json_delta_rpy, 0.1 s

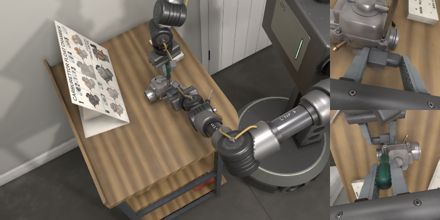R 537 -100 975, 1 0 -100, 93 36 0, 18. L 523 -86 834, 20 -79 -58, -97 -24 0, 50. Base. Camera 623 654 1989, -3 -50 -86, -96 26 -12

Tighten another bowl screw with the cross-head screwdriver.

{"right": {"position": {"x": 0.3, "y": -0.1, "z": -0.7}, "rotation": {"roll": -0.1, "pitch": 0.0, "yaw": -5.7}, "grip": 0.07}, "left": {"grip": 0.37}}
